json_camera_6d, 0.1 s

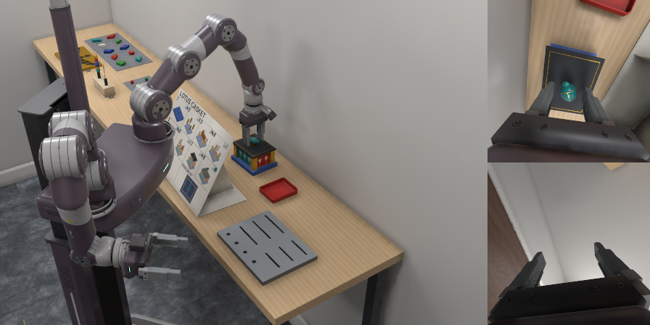R -152 227 1385, 100 9 -4, 9 -61 79, 94. L 36 -88 2173, 1 83 56, -80 34 -49, 54. Base. Camera 1238, -2 -83 -56
{"right": {"position": [-0.152, 0.227, 1.385], "rotation": [-0.045, 0.791, 0.610, 0.086, -0.605, 0.791], "gripper": 0.094}, "left": {"position": [0.036, -0.088, 2.173], "rotation": [0.595, 0.445, -0.669, -0.803, 0.342, -0.488], "gripper": 0.054}, "base": [0.000, 0.000, 0.000]}

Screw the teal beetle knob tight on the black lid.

{"right": {"position": [-0.152, 0.227, 1.385], "rotation": [-0.045, 0.791, 0.610, 0.086, -0.606, 0.791], "gripper": 0.094}, "left": {"position": [0.036, -0.087, 2.173], "rotation": [0.879, 0.259, -0.400, -0.476, 0.502, -0.722], "gripper": 0.054}, "base": [0.000, 0.000, 0.000]}
